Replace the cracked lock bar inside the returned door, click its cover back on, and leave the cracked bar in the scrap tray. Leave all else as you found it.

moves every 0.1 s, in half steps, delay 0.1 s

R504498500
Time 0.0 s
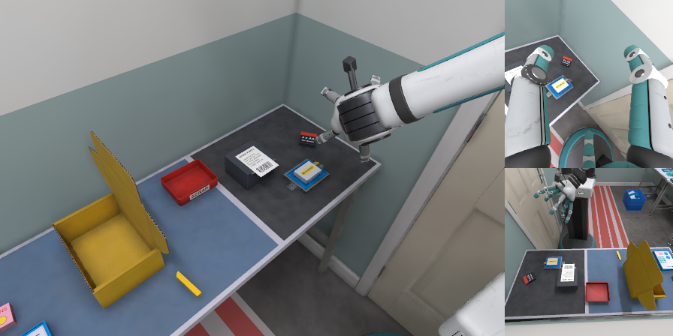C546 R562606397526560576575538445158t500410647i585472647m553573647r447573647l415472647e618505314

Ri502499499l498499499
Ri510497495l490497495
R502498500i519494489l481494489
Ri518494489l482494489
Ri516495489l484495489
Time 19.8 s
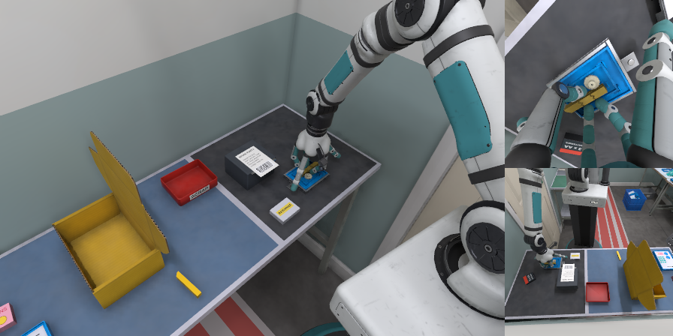C546 R553687439500600500432500573019t500483647i611464631m511514647r490514647l392465633e573541383

Rt500506500m497496500r503496500
Rt500501500m497496500r503496500
Rt500502498m499499499r501499499
Rt500507496i501500499m497496497r503496497l497499497
Rt500513493i498501502m495493495r505493495l500499500
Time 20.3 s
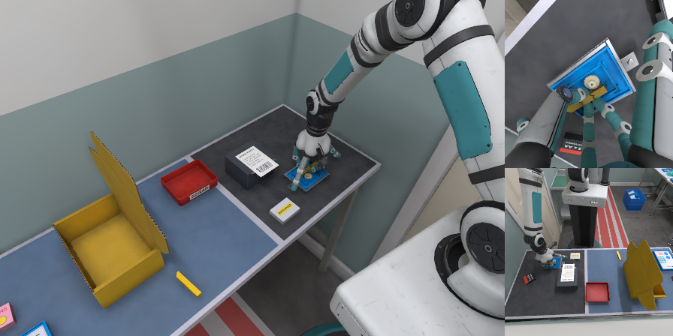C546 R553687439500600500432500573012t500485647i611464631m508512647r492511647l392465633e573541383

Rt500515492i494502505m494491494r506490494l503501503
R502488500i493502506m494490494l505501504
R502474498t500513493i493502505r506490494l506502504
R500456496502500500500i494502504l505502504
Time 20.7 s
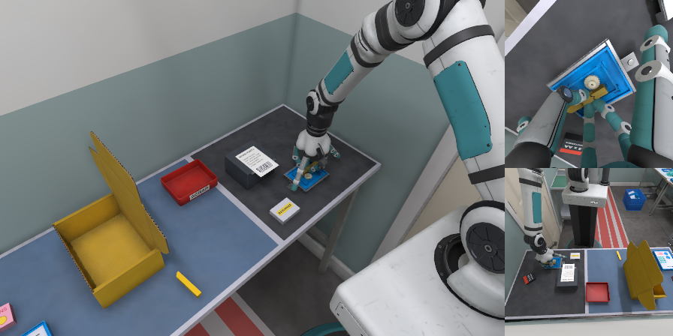C546 R553685440500600500432499573010t500487646i605466636m507511646r493511646l395466636e573539382

R495440493506498503500i495501503m495490494l504501503
R485428480521492507500i494502504l505502503
R474422465534484514500i493502504l502501501
R464430454542478517500
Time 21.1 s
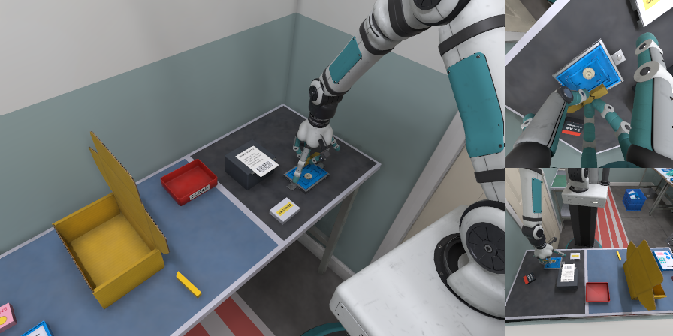C546 R550672437496599512429489569010t500487647i598468641m507511646r493511646l402468641e575525370

R460444451549476518500r505489494l503501502
R458460453551474518500i496501502l505501503
R456468455553474520500
R448472456553470520500
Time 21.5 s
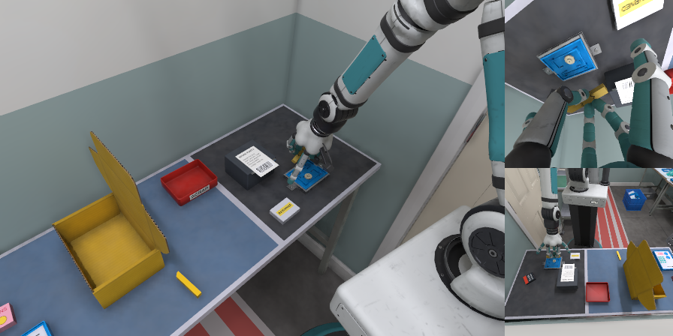C546 R540660428479587545421458545010t500487647i592470644m507511646r493511646l405469643e575516356

R440476457550466516500i498501501
R428482458547462508500
R415486462543458503500
R406494469534456494500
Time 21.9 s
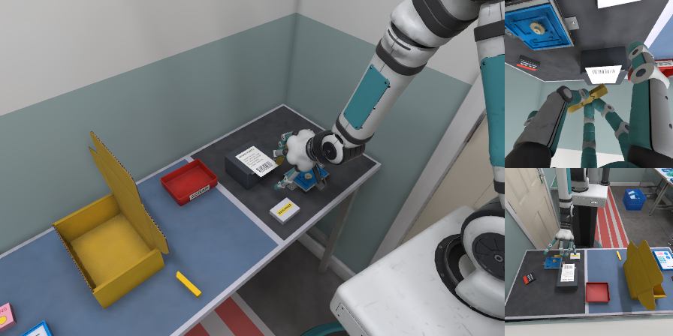C546 R525655420457564564419442503010t500487647i590471645m507511646r493511647l406469643e567518355

R400502476524456483500
R399510484512456470500
R404516492501458462500i499500500m496490494r504489493l501501500
R415518498493464457500
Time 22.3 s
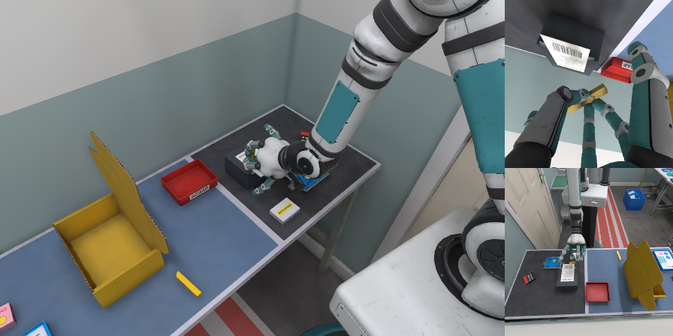C546 R502657415448564557415459468010t500487647i590471645m507511646r493511646l406469643e558522354

R426518505484468456500l502501501
R434518506479472456500l503501501
R441520509477474457500
R443522511475476457500
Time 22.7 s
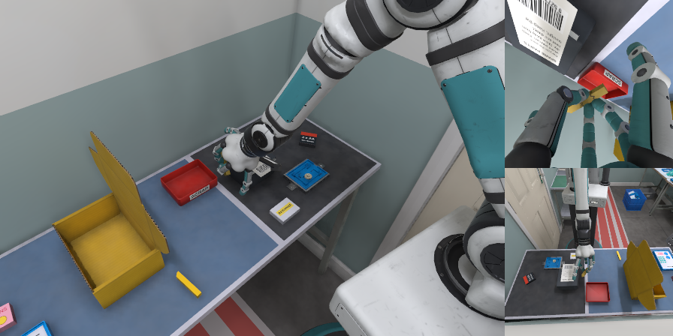C546 R486662416461585536415482451010t500487647i589471645m507511646r493510646l409471644e552526355

R443526509473478457500
R445526511473482463500
R447526513476484467500
R445526511478486472500
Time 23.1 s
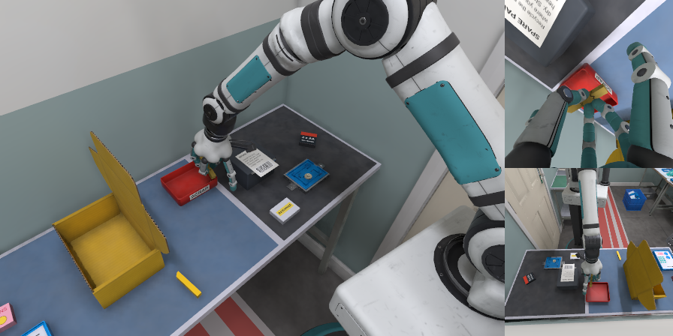C546 R473669419486598513420496440010t500487647i589471645m507511646r493510646l410471645e540543362

R443526511483490480500
R453522510488494487500
R469516508495498493500m497490495r503490494l501500500
R482508504
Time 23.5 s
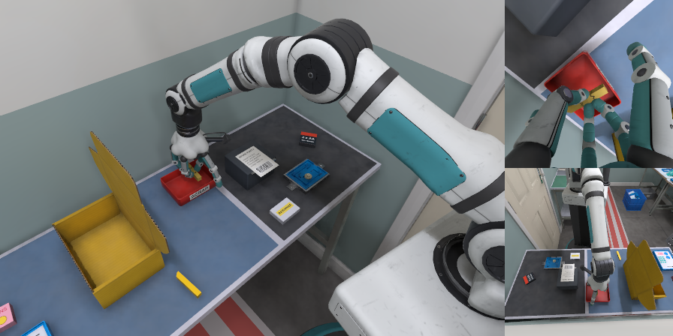C546 R462675421500600500424500435010t500487647i589471645m507511646r493510646l411471645e531562366

hold
hold
hold
R502498500
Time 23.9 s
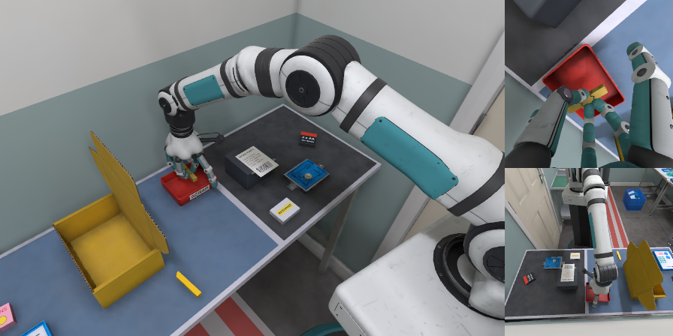C546 R461675422500600500424500435010t500487647i589471645m507511646r492510646l411471645e531563366

hold
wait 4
R504502500500498500500
R506506499
R508510497
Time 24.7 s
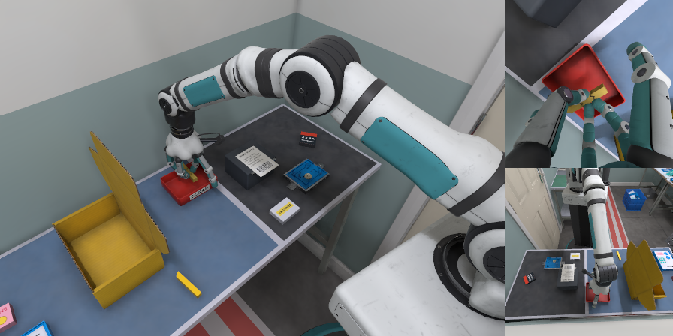C546 R461676422500600500424500435010t500487647i589471645m508511646r492510646l411471645e531563366

R508512497498498500500t500514492m498489495
R506522499
R504532500
R502534500
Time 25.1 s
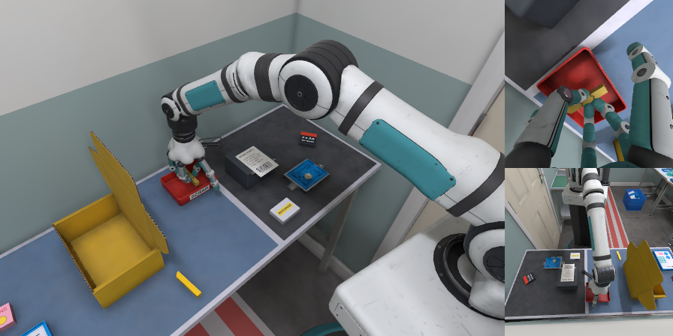C546 R462682421500600499425500434010t500487647i589471645m508510646r493510646l411471645e530567367

R502530498
R502520500502500502500m497489494r502489495
R502512500
R502506500
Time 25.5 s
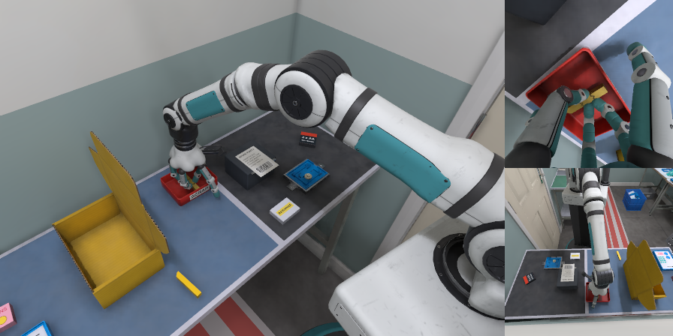C546 R461687421500600500425500434010t500487647i589471645m508510646r492510646l411471645e529570367

R504504498
hold
hold
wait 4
R504498500
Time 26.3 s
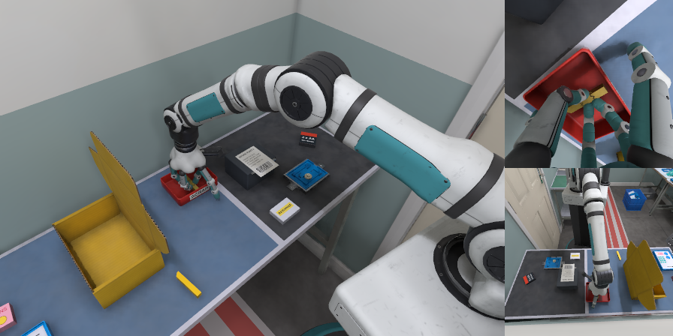C546 R462688421500600500425500434010t500487647i589471645m508510646r492510646l411471645e529570367

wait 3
Rt500507496m499495497r501495497
Rt500499500m500499500r500499500
Rm500501500r500501500
Rm501501500r499501500
Rt500500499
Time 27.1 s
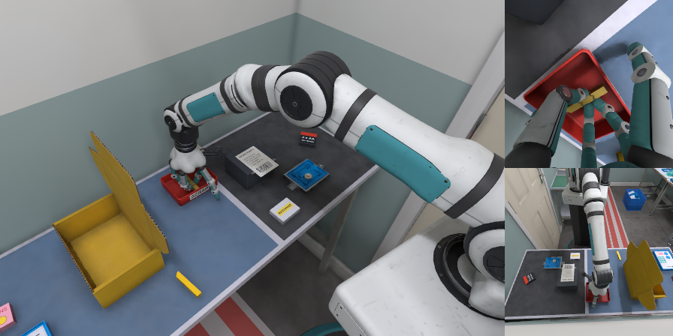C546 R462688421500600500425500434013t500485647i589471645m508512647r492511647l411471645e529570367

Rt500499500i502500499m501501500r499501500l498499499
Rt500495500i504499498m504504500r496504500l496499498
R502498500t500493499i512496493m505506500r495506500l486496493
Rt500495499i513496492m504504500r496504500l486495492
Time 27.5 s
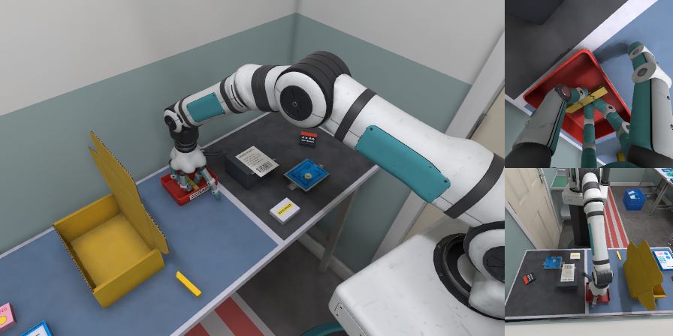C546 R462688421500600500425500434018t500482647i591470644m510514646r490514646l409470644e529570367

Ri513496492l484495489
R504490500i510497493l488496491
R504476500500502500500t500501500i508497494
R504456498i507497494l495499496
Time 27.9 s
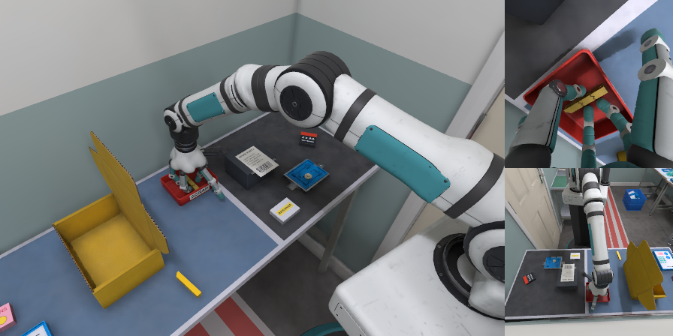C546 R462687421500600500425500434026t500478646i606466635m513517646r487517646l390464632e530569367

R503440494500500502500r501500500
R504434487507500509500m499500500l499500499
R511444474514500518500
R516452464517498524500i501500499
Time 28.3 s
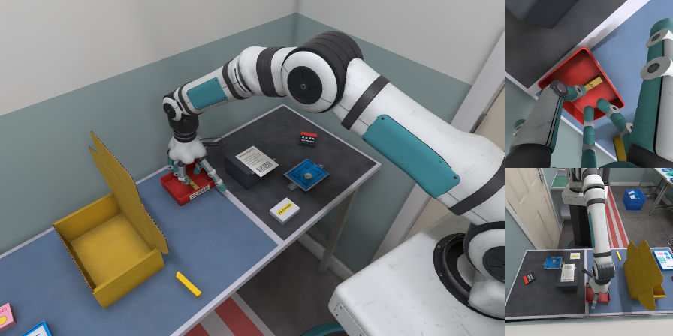C546 R462675419495600504424499435026t500479646i612463630m513517646r488517646l388464630e534553363

R517458460520498530500
R517462460524498535500l498499498
R519468457527498541500
R521470455529498543500
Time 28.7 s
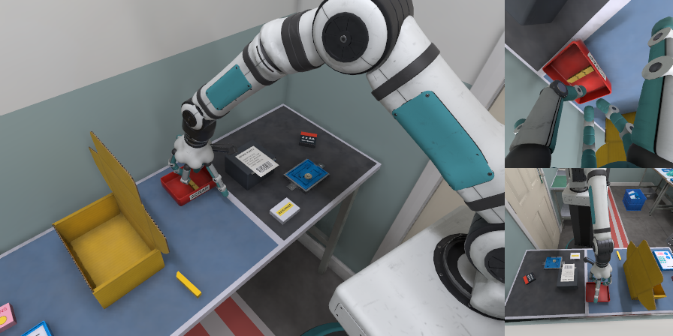C546 R465666410467591524427491432025t500479646i613463629m512517646r488517646l388464630e542534354

R522474453529496543500
R522478449525496543500
R525482443523496541500
R530486432523494541500
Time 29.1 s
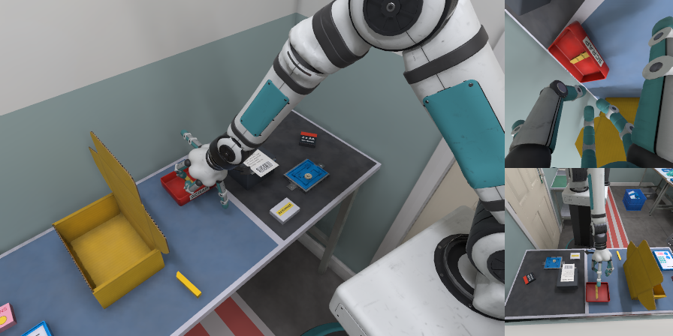C546 R468661401443573538432485428025t500479646i613463629m512517646r488517646l387463629e546526347

R537496421516492532500
R545508408504490516500
R547518404491490495500
R545524406483490476500
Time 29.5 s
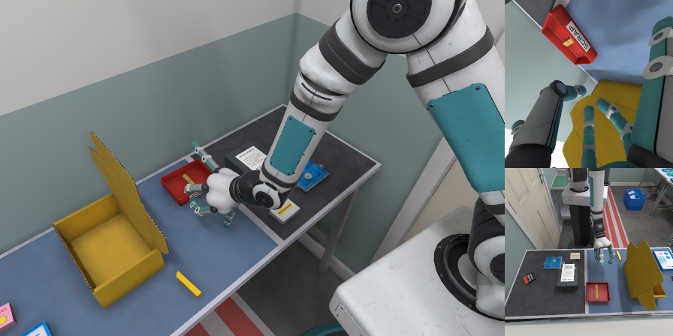C546 R475661382430559540440480423025t500479646i613463629m512517646r488517646l387463629e544525342

R538528417477492460500
R531528426474492453500
R522530431471494447500
R514534430471494443500
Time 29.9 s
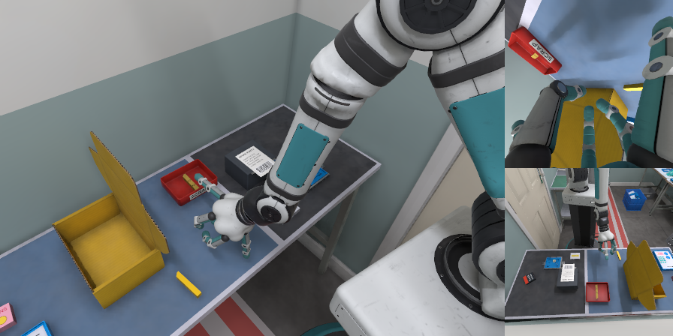C546 R483668363449583523439484423025t500479646i613463629m512517646r488517646l387463629e547520334

R502536433474494449500
R490538439475496459500
R486532449480496472500
R488522465488498485500
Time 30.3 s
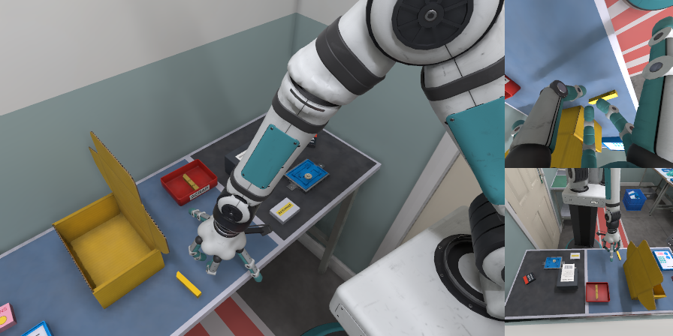C546 R483677349479598504437490423025t500479646i613463629m512517646r488517646l387463629e540525332

R494512481493500493500
hold
hold
hold
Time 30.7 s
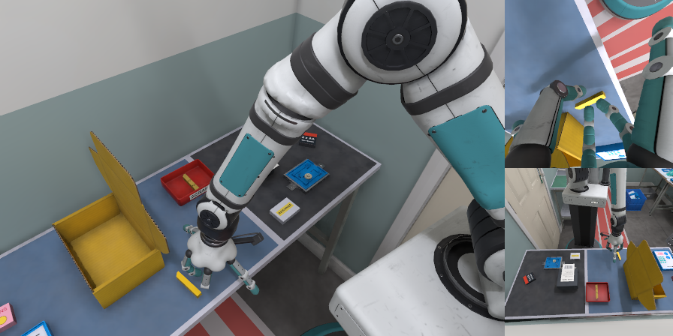C546 R482679345484599500436490424025t500479646i613463629m512517646r488517646l387463629e538527331

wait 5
R502498500
hold
hold
R495500493
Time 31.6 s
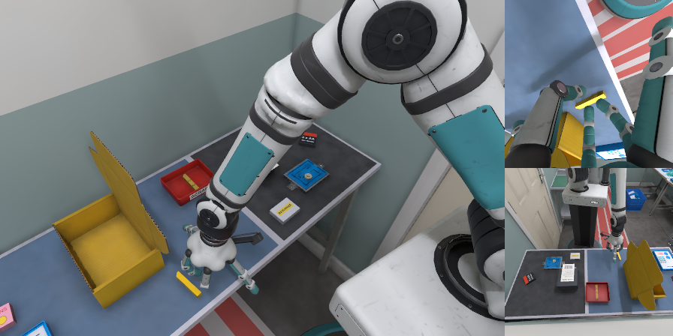C546 R481679345484599500436489424025t500479646i613463629m512517646r488517646l387463629e538527331

R488504483
R478510472
R474514467
R473518477
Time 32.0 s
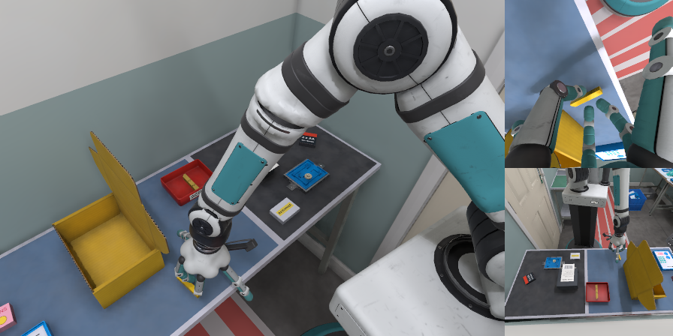C546 R476682340484599500436490424025t500479646i613463629m512517646r488517646l387463629e534530329

R479524491
R486524500
R491520505
R493514507
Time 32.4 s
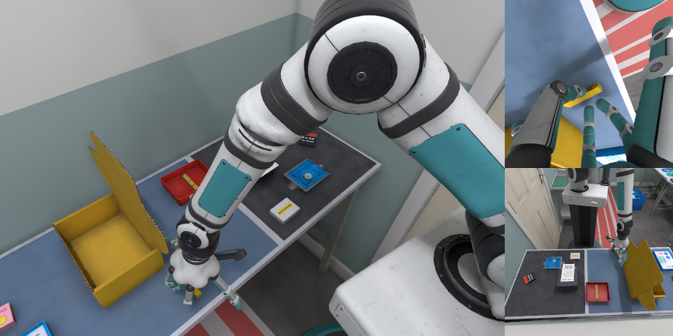C546 R472687339484599500436490424025t500479646i613463629m512517646r488517646l387463629e529535329

R495510505
R499508504
R500506502
hold
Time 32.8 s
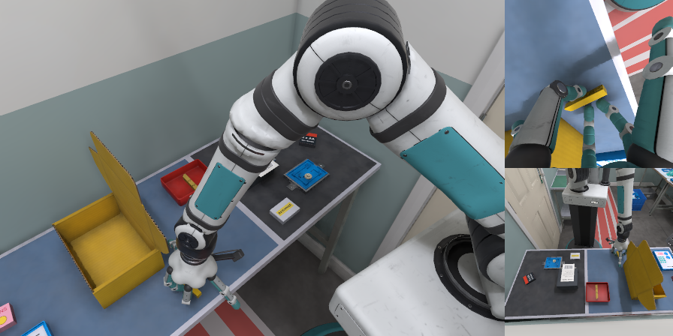C546 R471689340484599500436490424025t500479646i613463629m512517646r488517646l387463629e528537330

hold
Rt500501500m500499500r500499500
Rt500504500m498496500r502496500
hold
Rt500504500m497496500r503496500
Rt500504500m497496500r503496500
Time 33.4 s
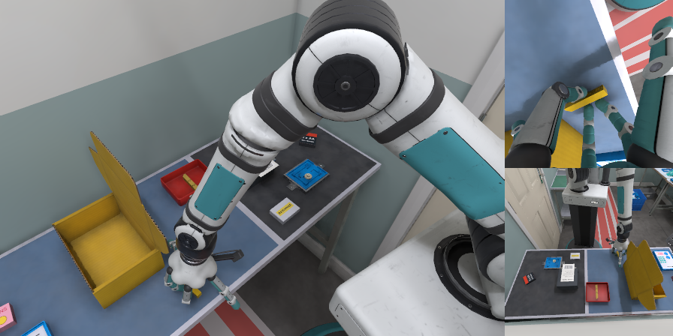C546 R471689340484599500436490424018t500483646i613463629m510514646r490514646l387463629e528537330

Rt500504500m497496500r503496500
Rt500504500m497496500r503496500
Rt500502499m498498499r502498499l501500500
Rt500507496i496501504m496495496r504495496l503501502
